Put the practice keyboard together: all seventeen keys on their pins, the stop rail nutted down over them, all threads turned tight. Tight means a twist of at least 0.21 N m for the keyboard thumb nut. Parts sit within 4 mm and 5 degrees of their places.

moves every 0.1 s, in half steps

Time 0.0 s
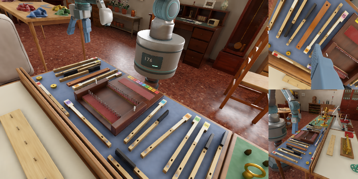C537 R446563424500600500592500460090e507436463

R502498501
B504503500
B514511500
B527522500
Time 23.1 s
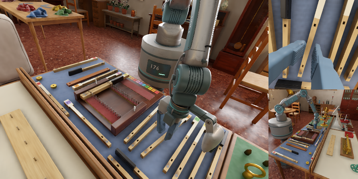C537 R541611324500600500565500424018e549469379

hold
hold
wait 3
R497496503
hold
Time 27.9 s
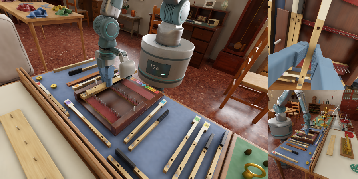C537 R477600384503600498573496432012e509450415

R459538539
R480524522
R495510507
hold
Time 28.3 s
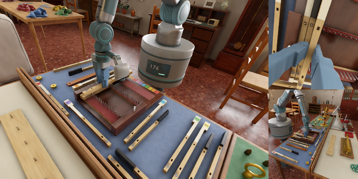C537 R473605388502600498574497433012e503454416

hold
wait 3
R504496500
hold
hold
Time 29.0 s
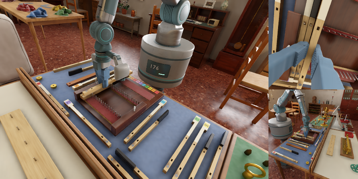C537 R473605388502600498574497433012e503454416

hold
R503502499
R503508499
R503512499
R502512501
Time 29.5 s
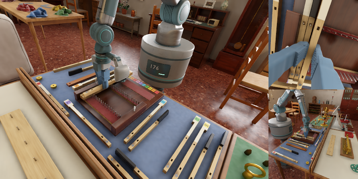C537 R473607388502600498574497433012e502455415

R502512501
R502512501
R502514501
R502512501
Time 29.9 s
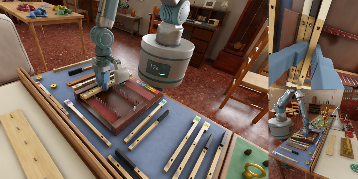C537 R473609387502600498574497433012e501457414

R502506501
hold
hold
R502500501498500499510
R502500501498500499506
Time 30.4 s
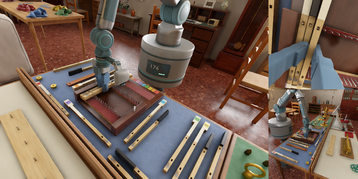C537 R473611387502600498574497433012e500458414

R502500501
hold
hold
hold
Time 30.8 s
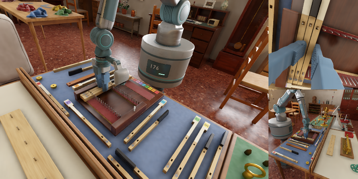C537 R473610387502600498574497433017e500458414

R504494500
R505482498
R505458498
R509436495500500500497
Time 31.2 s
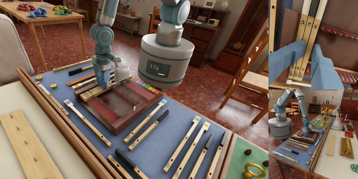C537 R474605387502600497574497433018e502455415

R520436485
R533450469
R552472451502500501500
R566486435
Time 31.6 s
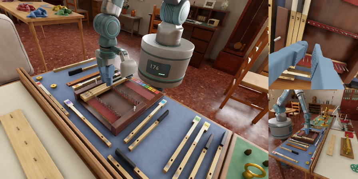C537 R481597380502600498574498433015e511449415

R577496425
R579498421
R580498422500500500500
R580498424
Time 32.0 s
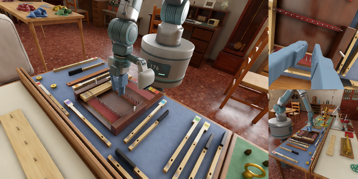C537 R496597364501600499574499433015e520449406

R580498422500502500500
R580498422
R579500421
R578508423500500500500
